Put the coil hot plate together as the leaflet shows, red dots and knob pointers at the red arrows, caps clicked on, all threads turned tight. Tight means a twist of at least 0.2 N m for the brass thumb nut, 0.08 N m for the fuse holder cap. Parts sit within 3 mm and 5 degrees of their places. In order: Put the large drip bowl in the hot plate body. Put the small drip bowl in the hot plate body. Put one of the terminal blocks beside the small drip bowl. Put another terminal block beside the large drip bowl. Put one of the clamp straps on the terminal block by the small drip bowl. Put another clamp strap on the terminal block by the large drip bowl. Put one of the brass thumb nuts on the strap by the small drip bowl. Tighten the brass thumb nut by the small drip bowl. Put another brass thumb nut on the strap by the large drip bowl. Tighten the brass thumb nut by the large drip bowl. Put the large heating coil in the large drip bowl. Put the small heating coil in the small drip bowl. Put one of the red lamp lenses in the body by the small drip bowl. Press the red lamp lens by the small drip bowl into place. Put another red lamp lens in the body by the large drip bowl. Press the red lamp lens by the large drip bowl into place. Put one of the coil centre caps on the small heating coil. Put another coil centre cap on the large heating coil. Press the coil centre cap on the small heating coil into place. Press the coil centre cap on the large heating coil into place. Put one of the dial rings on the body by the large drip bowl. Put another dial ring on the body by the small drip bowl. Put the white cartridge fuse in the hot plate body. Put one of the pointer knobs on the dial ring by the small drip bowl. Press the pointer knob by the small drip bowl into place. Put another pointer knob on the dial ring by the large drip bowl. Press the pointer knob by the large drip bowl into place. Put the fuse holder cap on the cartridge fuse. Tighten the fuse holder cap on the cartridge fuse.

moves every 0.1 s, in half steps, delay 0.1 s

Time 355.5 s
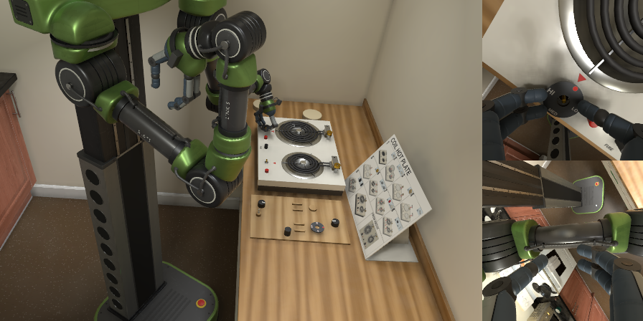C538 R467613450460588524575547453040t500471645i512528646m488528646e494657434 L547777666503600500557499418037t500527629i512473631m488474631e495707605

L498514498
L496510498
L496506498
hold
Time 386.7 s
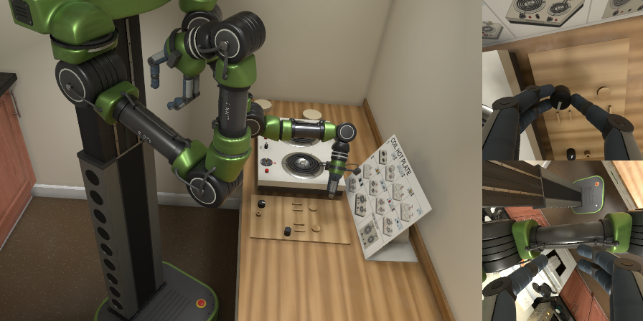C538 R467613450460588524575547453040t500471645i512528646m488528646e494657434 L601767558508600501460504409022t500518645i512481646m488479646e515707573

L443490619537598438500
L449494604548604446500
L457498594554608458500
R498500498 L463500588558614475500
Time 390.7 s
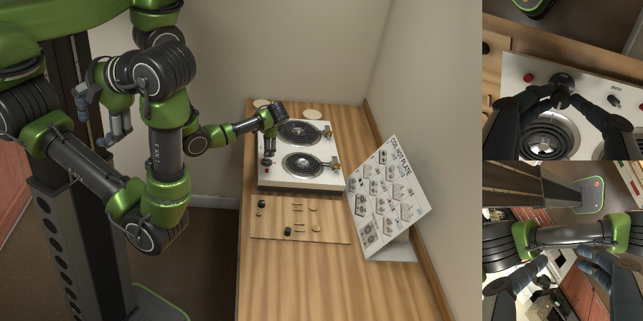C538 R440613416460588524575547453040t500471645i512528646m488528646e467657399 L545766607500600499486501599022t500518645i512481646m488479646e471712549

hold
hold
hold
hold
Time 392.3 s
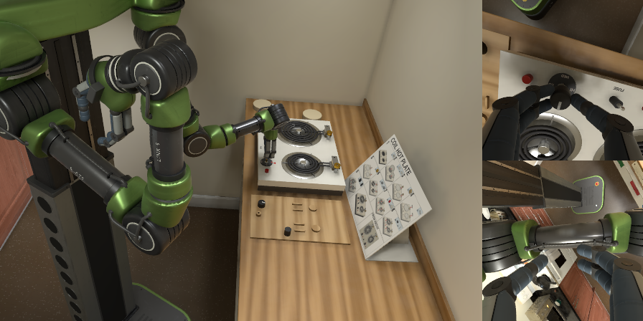C538 R440613416460588524575547453040t500471645i512528646m488528646e466657399 L545768606500600500486500599022t500519645i512481646m488480646e471712548

hold
hold
L496504502500502498500
L496510502502504496500
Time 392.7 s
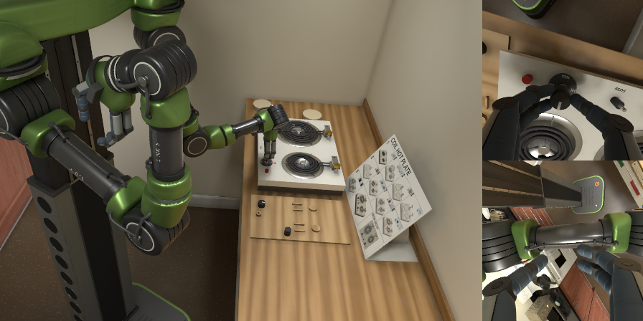C538 R440613416460588524575547453040t500471645i512528646m488528646e466657399 L545768606500600499486501599022t500519645i512481646m488480646e471712548

L494514502
L496514500502502496500
L496510500
L496510500
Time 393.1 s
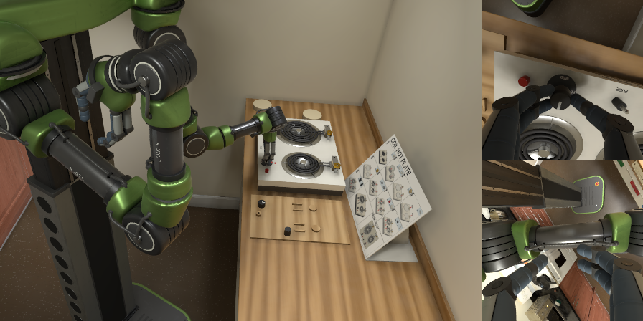C538 R440613416460588524575547453040t500471645i512528646m488528646e466657399 L545770606502600500487500599022t500519645i512481646m488480646e469712548

L498510500
L498512500
L498512500
L498512500
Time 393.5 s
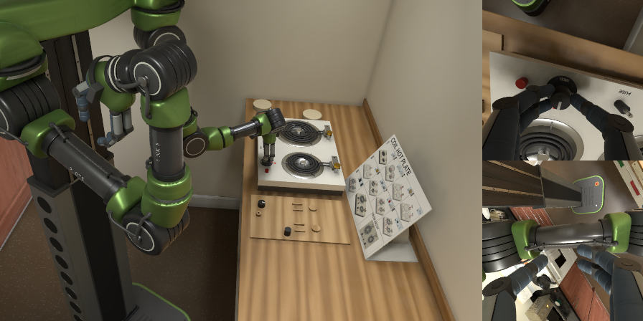C538 R440613416460588524575547453040t500471645i512528646m488528646e466657399 L545772606503600500487500599022t500519645i512481646m488480646e469712548

L498510500
hold
hold
hold
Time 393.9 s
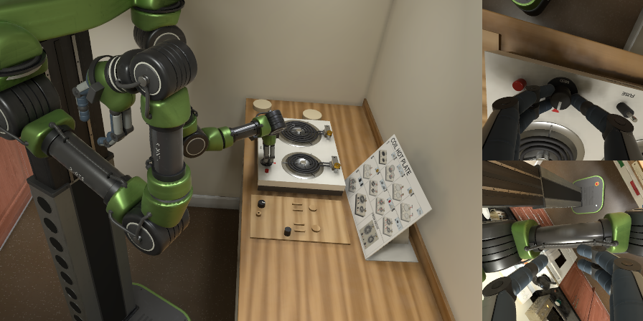C538 R440613416460588524575547453040t500471645i512528646m488528646e466657399 L545774606503600500487500599022t500519645i512481646m488480646e469712548

hold
Lt500496499i500504499m500504499
Lt500499500i500501500m500501500
Lt500501500i500498500m500498500
Lt500502500i500497500m500497500
L496500500t500504500i500496500m500496500
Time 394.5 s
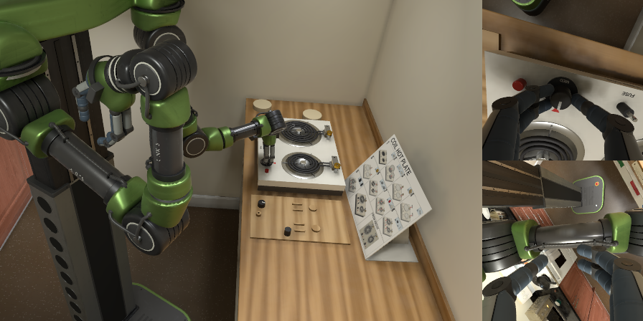C538 R440613416460588524575547453040t500471645i512528646m488528646e466657399 L545774606503600500487500599024t500520645i512479646m488479646e469712548

Lt500506500i500495500m500495500
Li500497500m500497500
Lm500499500
L498494500
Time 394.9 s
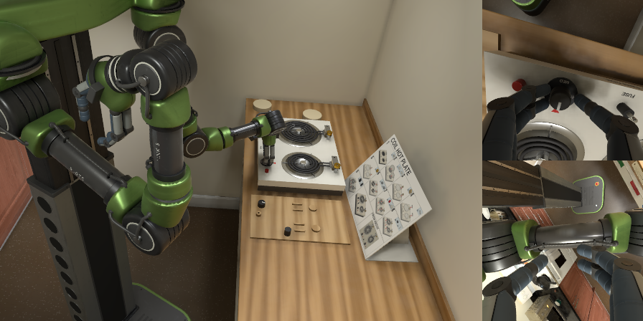C538 R440613416460588524575547453040t500471645i512528646m488528646e466657399 L545774607503600500487500599034t500525645i512475646m488474646e469712548

L498488500t500501500
L498480500
L498470498
L496470498
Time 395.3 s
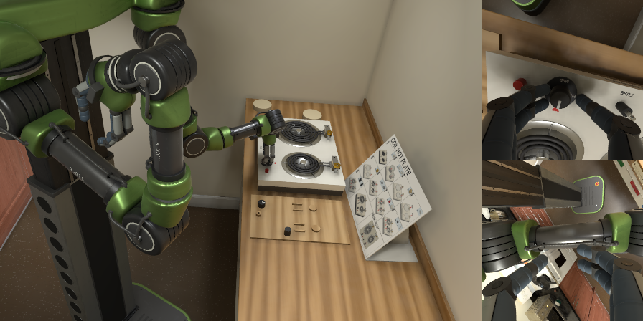C538 R440613416460588524575547453040t500471645i512528646m488528646e466657399 L545772607503600500487500599036t500527645i512475646m488474646e469712548

L496476498
hold
hold
hold
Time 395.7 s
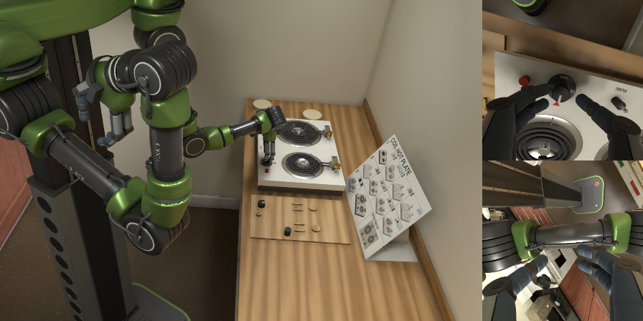C538 R440613416460588524575547453040t500471645i512528646m488528646e466657399 L544769606503600500487500599036t500527645i512475646m488474646e469712548

L498498500
L498498502502500500500
L498494514510500504500
L496490526520500508500
L496492532520500508500
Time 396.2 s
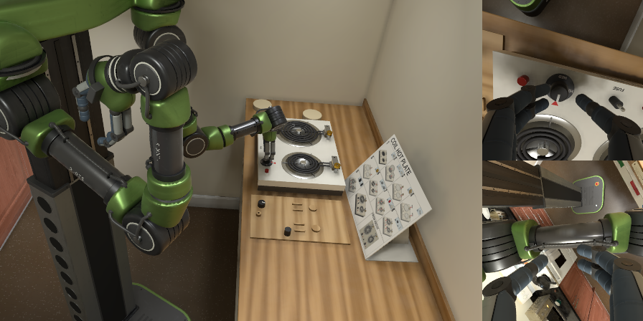C538 R440613416460588524575547453040t500471645i512528646m488528646e466657399 L544769608502600503487497599036t500527645i512475646m488474646e469712548

L496498530
L496504520
L496508512
L496516502
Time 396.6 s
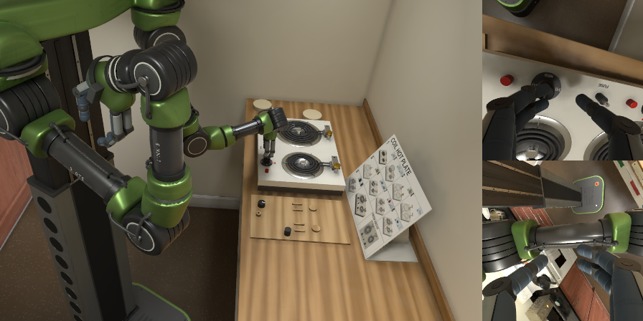C538 R440613416460588524575547453040t500471645i512528646m488528646e466657399 L544769612499599510488490599036t500527645i512475646m488474646e471712548

L494524498
L494534498
L494542498i500498501
L494544500m500498502
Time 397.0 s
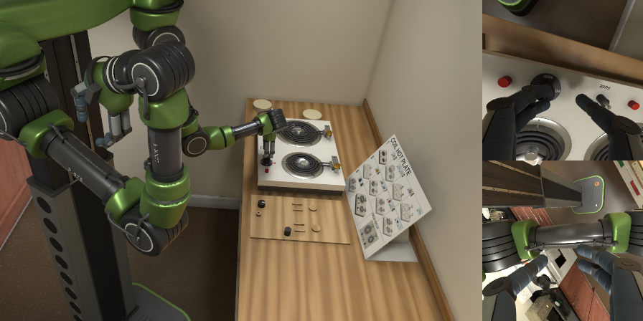C538 R439613415460588524575547453040t500471645i512528646m488528646e466657399 L544770612499599510488490599034t500527645i512477645m488476645e471712548

L494546502i500495503m500497503
L494546504500500502500m500495504
Li500492505m500493505
Li500490505
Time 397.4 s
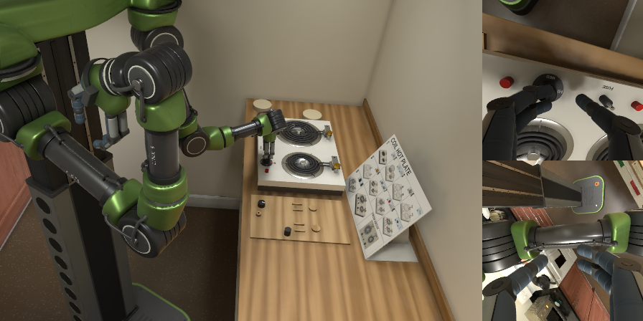C538 R439613414460588524575547453040t500471645i512528646m488528646e466658399 L544770611501600509488491599031t500527645i512479643m488479643e471712549

Li500489506m500491506
Li500488506m500490506
Li500487507m500489507
L494536504i500486507m500488507
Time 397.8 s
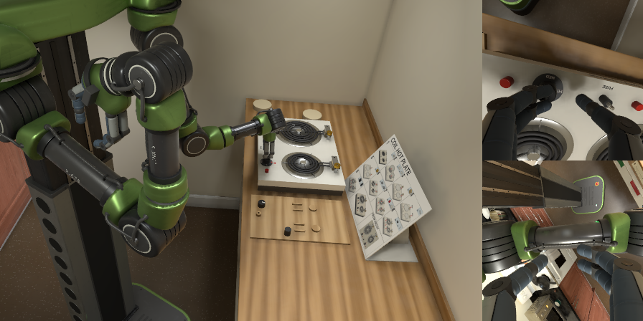C538 R439613414460588524575547453040t500471645i512528646m488528646e467658400 L544770611501600509488491599032t500527645i512478644m488478644e471712549

L494524504i500486506m500488506
L496510504i500485506m500487506
L498498504i500485505
L496486492504502502500i500486504m500488504
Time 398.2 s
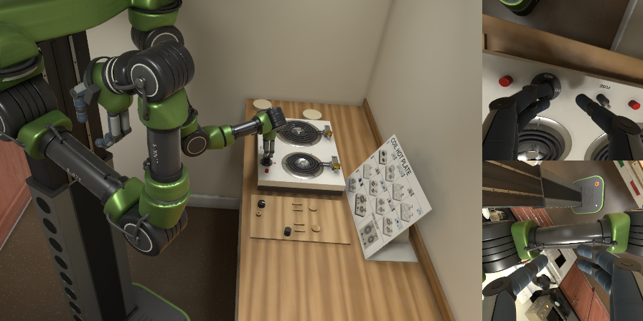C538 R440613415460588524575547453040t500471645i512528646m488528646e467657399 L544769613500600509488491599036t500527645i512474648m488474649e471712549

L494476470502508502500i500487502m500490502
L489476430500522500500
L485486386498540500500i500500498m500501498
L481504350494558500500i500509497m500507497
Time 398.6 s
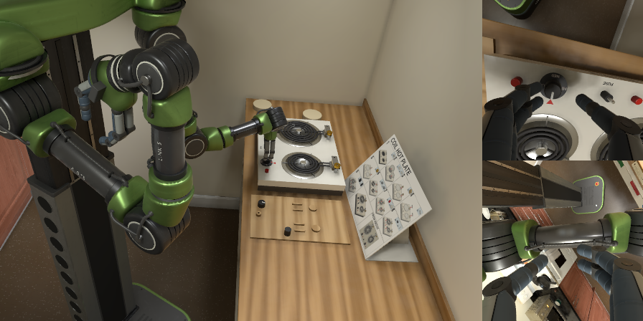C538 R441613416460588524575547453040t500471645i512528646m488528646e467657399 L544766604500600509498491600046t500527645i512463650m488465650e466713545

L478520332490572500500i500510497m500508497
L478530328490580502500i500507498m500506498
L480538328490582504500i500504499
L485544342490576504500
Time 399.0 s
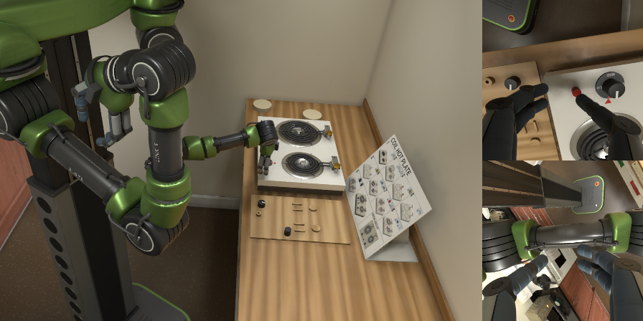C538 R440613415460588524575547453040t500471645i512528646m488528646e466657399 L541770577501600504537495593037t500527645i512473647m488473647e450715537

L487552364492566502500
L489554396492548502500
L491552432494532500500
L494540464496518500500
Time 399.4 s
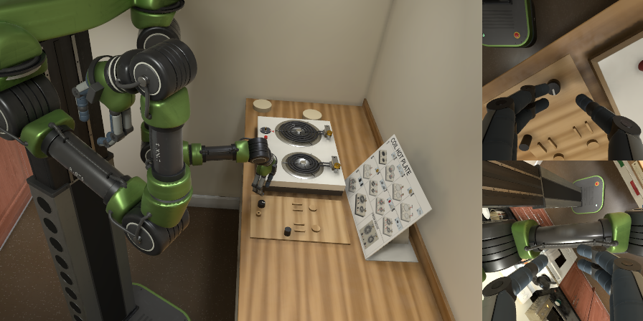C538 R440613415460588524575547453040t500471645i512528646m488528646e466657399 L539778559500600501564499577037t500527645i512474647m488474647e442715536

hold
hold
L498504498
hold
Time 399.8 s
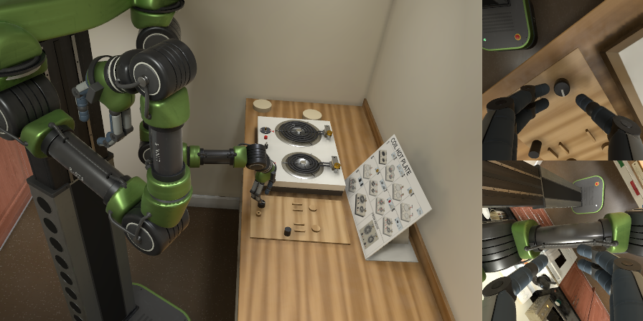C538 R440613415460588524575547453040t500471645i512528646m488528646e466657399 L539781557500600500566500575037t500527645i512474647m488474647e442715536

hold
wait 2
L500512502
L500526502
L500538502
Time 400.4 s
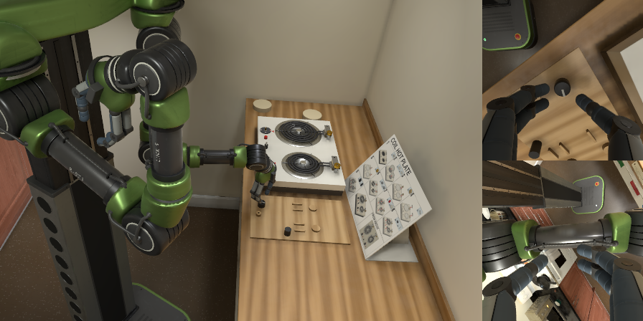C538 R440613415460588524575547453040t500471645i512528646m488528646e466657399 L539782556500600500566500575037t500527645i512474647m488474647e442715536

L500540502
L500536502
L498528500
L498518500
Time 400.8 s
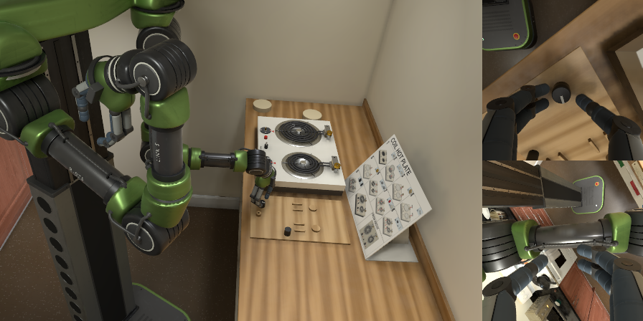C538 R440613415460588524575547453040t500471645i512528646m488528646e466657399 L539788557500600500566500575037t500527645i512474647m488474647e443715537

hold
L498504500
hold
hold
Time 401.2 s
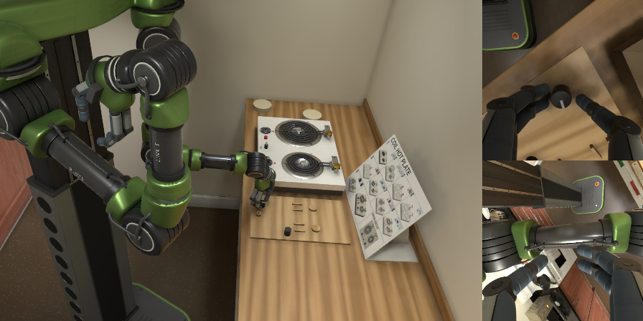C538 R440613415460588524575547453040t500471645i512528646m488528646e466657399 L539790557500600500566500575037t500527645i512474647m488474647e443715537

hold
Lt500496500i500505500m500505500
Lt500495500i500506500m500506500
Lt500495500i500506500m500506500
Lt500495500i500506500m500506500
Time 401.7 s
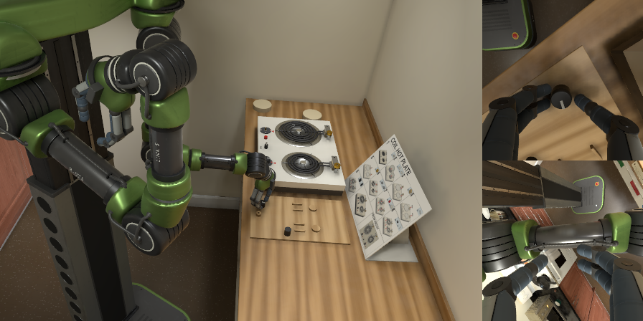C538 R440613415460588524575547453040t500471645i512528646m488528646e466657399 L539790557500600500566500575028t500523645i512478647m488478647e443715537

Lt500495500i500506499m500506499
Lt500501500i500501499m500503499
Lt500496498i500504498m500504498
Lt500491497i500506498m500506498
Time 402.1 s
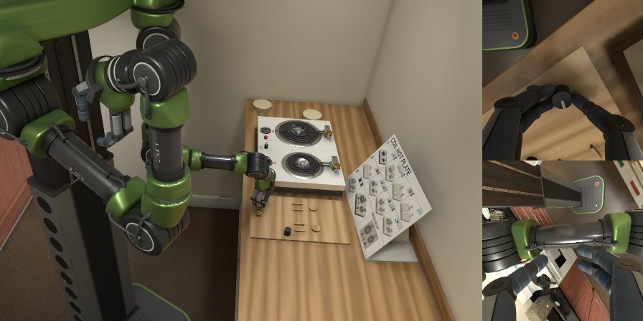C538 R440613415460588524575547453040t500471645i512528646m488528646e466657399 L539790557500600500566500575024t500522646i512481647m488481647e443715537

L498498502t500487496i500508498m500507498
L498494502m500507498
L498486502t500490496i500509497m500508497
L498460504
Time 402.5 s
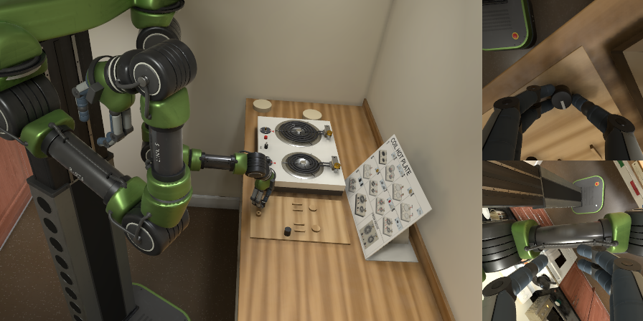C538 R440613415460588524575547453040t500471645i512528646m488528646e466657399 L539790557500600500566500575022t500520645i512481647m488482647e443715537

L498432512502498500500
L500398540502492500500
L503382572500484500500
L507388614500476500500
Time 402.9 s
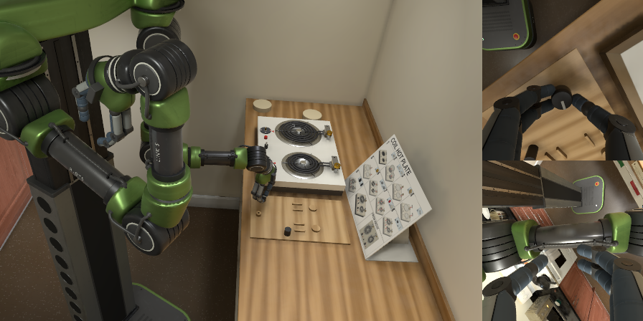C538 R440613415460588524575547453040t500471645i512528646m488528646e466657399 L540779560500600500565499576021t500520645i512482646m488482646e443715536

L509408646500472500500
L512434670500472500500
L510458682500474502500
L510476690500478502500
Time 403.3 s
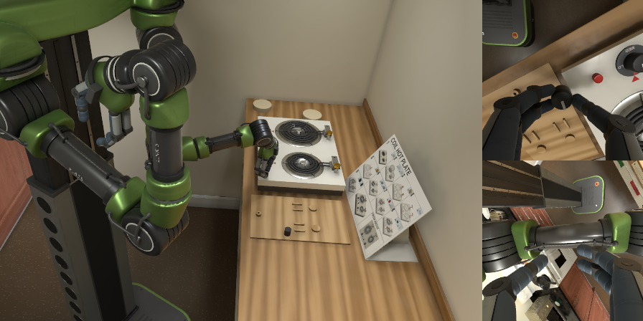C538 R440613415460588524575547453040t500471645i512528646m488528646e466657399 L541765582501600500553500585021t500520645i512482646m488482646e453715538

L510486692502482500500
L510492692502486500500
L510496692502488500500
L510496692502490500500
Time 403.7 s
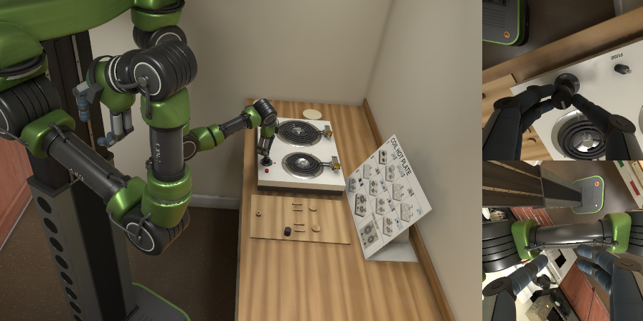C538 R440613416460588524575547453040t500471645i512528646m488528646e466657399 L543763608500600499545501589021t500520645i512482646m488482646e463714546

L512498690502492500500
L512498688502494500500
L510498682502494498500
L509502666502494498500
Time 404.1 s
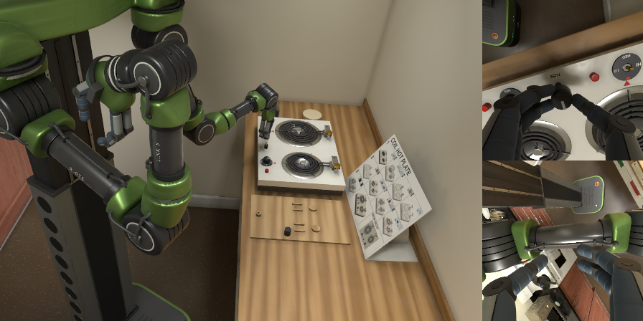C538 R440613416460588524575547453040t500471645i512528646m488528646e466657399 L545763639500600499541501591021t500520645i512482646m488482646e476708563

L507508640
L505520600502496500500
L503526562
L500522530
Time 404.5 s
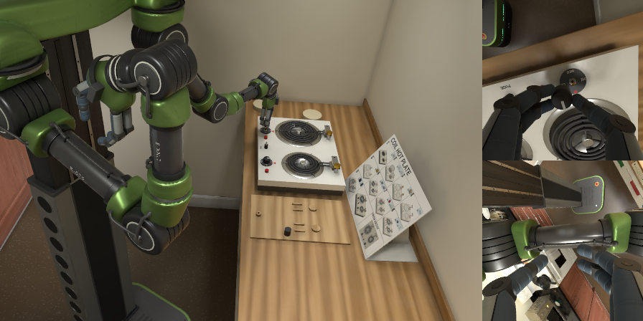C538 R440613416460588524575547453040t500471645i512528646m488528646e466657399 L547765664500600499538501593021t500520645i512482646m488482646e487695583

hold
hold
L498498500502500498500
hold
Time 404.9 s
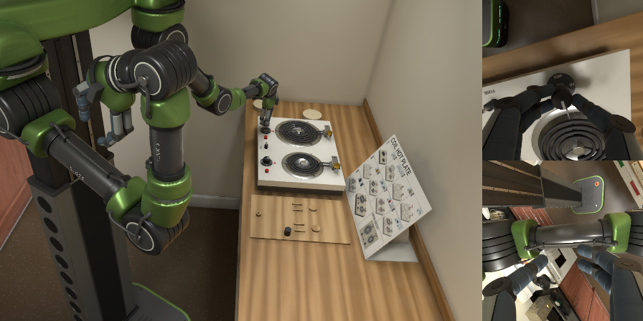C538 R440613415460588524575547453040t500471645i512528646m488528646e466657399 L547767667500600500538500593021t500520645i512482646m488482646e488693584

hold
hold
L496504496504502500500
L496510492508504500500
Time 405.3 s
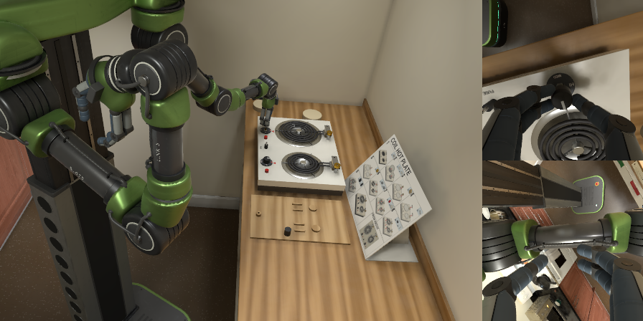C538 R440613416460588524575547453040t500471645i512528646m488528646e466657399 L547768667500600500538500593021t500520645i512482646m488482646e487694584

L494514492
L496514494506502498500
L496512496
L496512498
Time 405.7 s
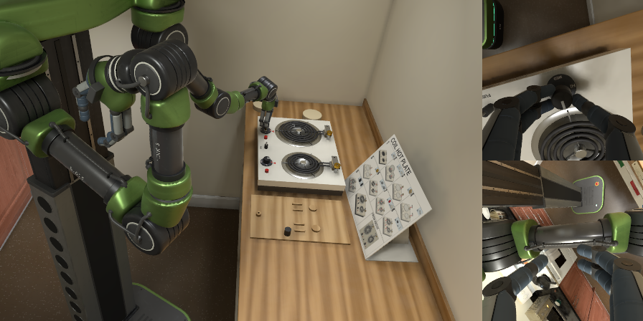C538 R440613415460588524575547453040t500471645i512528646m488528646e466657399 L547770666501600504539496592021t500520645i512482646m488482646e486695582

L498510500
L498510500
L496512500
L496512500
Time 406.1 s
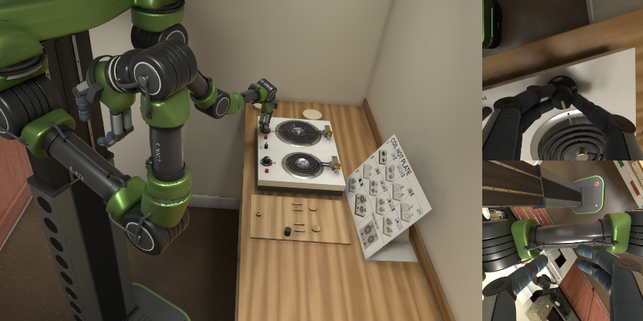C538 R440613416460588524575547453040t500471645i512528646m488528646e466657399 L547772666501600504539496592021t500520645i512482646m488483646e487695582

L496510500
hold
hold
hold
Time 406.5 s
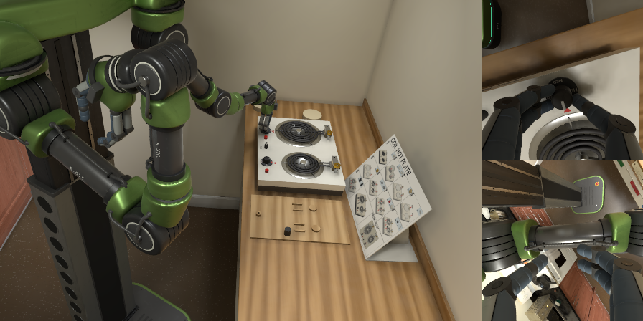C538 R440613416460588524575547453040t500471645i512528646m488528646e466657399 L547774666501600504539496592021t500520645i512482646m488483646e487694583

hold
Lt500495499i500504499m500504499
Lt500501500i500501500m500501500
Lt500501500i500498500m500499500
Lt500502500i500497500m500497500
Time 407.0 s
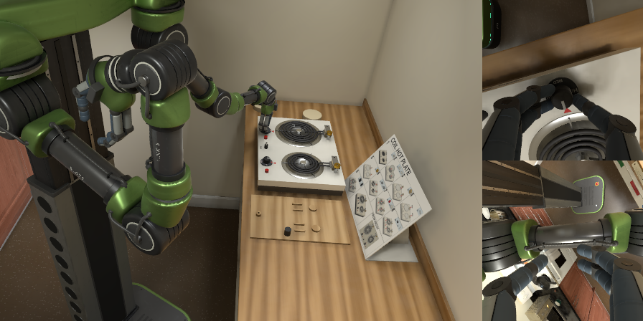C538 R440613416460588524575547453040t500471645i512528646m488528646e466657399 L547774666501600504539496592024t500522645i512481646m488482646e487694583

Lt500503500i500496500m500496500
Lt500504500i500496500m500496500
Lt500502500i500496500m500495500
L498498498t500501500
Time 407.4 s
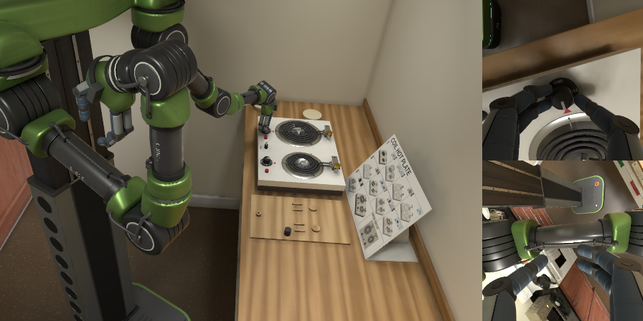C538 R440613416460588524575547453040t500471645i512528646m488528646e466657399 L547774666501600504539496592032t500526645i512476646m488477646e487694583

Lt500501500i500498500
hold
L498494500m500499500
L496490500
L496480500t500501500
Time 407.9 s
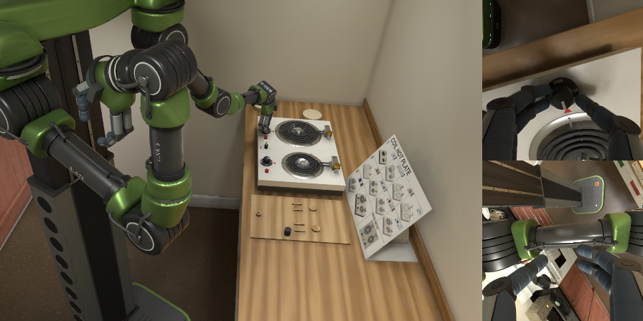C538 R440613416460588524575547453040t500471645i512528646m488528646e466657399 L547774666501600504539496592035t500526645i512474647m488474646e487694583

L496470498
L496468498
hold
hold
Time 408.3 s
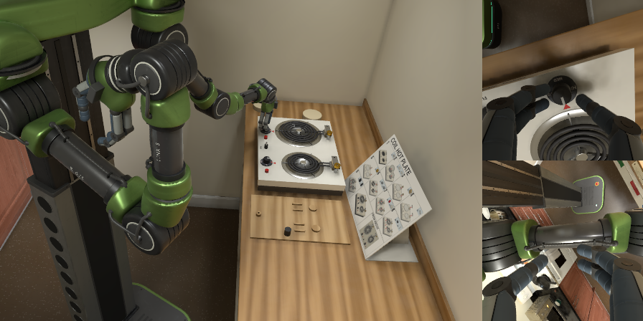C538 R440613416460588524575547453040t500471645i512528646m488528646e466657399 L547770666501600504539496592036t500527645i512474647m488474647e486696582

L498494500
hold
hold
hold
L504492514506500496500
